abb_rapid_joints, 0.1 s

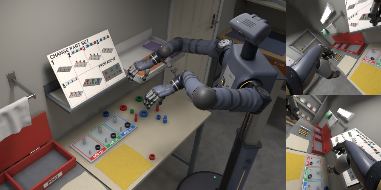R joints 66 47 -59 119 39 -66 46, 581 -119 472, 38 11 -92, 85 35 39, 57, tips 15 11 124, 21 83 125, 4 83 125, -12 83 122, -28 85 110. L joints 113 24 -111 126 46 -97 117, 517 81 472, 38 11 -92, -89 -22 -40, 57, tips 15 -11 125, 21 -83 126, 4 -83 125, -13 -83 122, -28 -85 110. Torso joints 900. Base. Camera 700 1225 1431, -9 -78 -62, -100 8 4
T_ROB_R: MoveAbsJ [66.0,46.7,-59.0,119.4,38.6,-66.3,45.9], vmax, fine, tool0;
T_ROB_R: g_MoveTo 57.2;
T_ROB_R: Set_thumb [15.0,10.6,124.1];
T_ROB_R: Set_index [21.2,82.6,125.4];
T_ROB_R: Set_middle [3.9,83.0,125.2];
T_ROB_R: Set_ring [-12.4,83.4,121.8];
T_ROB_R: Set_little [-27.8,85.5,109.6];
T_ROB_L: MoveAbsJ [112.8,24.3,-110.6,126.0,46.3,-96.8,117.3], vmax, fine, tool0;
T_ROB_L: g_MoveTo 56.9;
T_ROB_L: Set_thumb [15.1,-10.8,124.6];
T_ROB_L: Set_index [21.3,-82.5,125.7];
T_ROB_L: Set_middle [4.0,-83.0,125.2];
T_ROB_L: Set_ring [-12.6,-83.1,122.0];
T_ROB_L: Set_little [-27.7,-85.3,109.5];
Set_torso [900.0];
Set_base [0.0,0.0,0.0];

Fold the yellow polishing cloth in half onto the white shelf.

T_ROB_R: MoveAbsJ [67.0,41.4,-61.7,111.4,42.1,-63.9,39.4], vmax, fine, tool0;
T_ROB_R: Set_thumb [15.0,10.7,124.1];
T_ROB_R: Set_index [21.2,82.8,125.5];
T_ROB_R: Set_middle [3.9,83.0,125.1];
T_ROB_R: Set_ring [-12.3,83.8,121.8];
T_ROB_R: Set_little [-27.8,85.6,109.5];
T_ROB_L: MoveAbsJ [109.7,26.2,-111.1,123.9,47.4,-96.1,118.1], vmax, fine, tool0;
T_ROB_L: Set_thumb [15.2,-11.4,124.6];
T_ROB_L: Set_index [20.9,-82.5,125.7];
T_ROB_L: Set_middle [4.0,-82.5,125.2];
T_ROB_L: Set_ring [-12.7,-83.3,122.0];
T_ROB_L: Set_little [-27.5,-84.9,109.2];
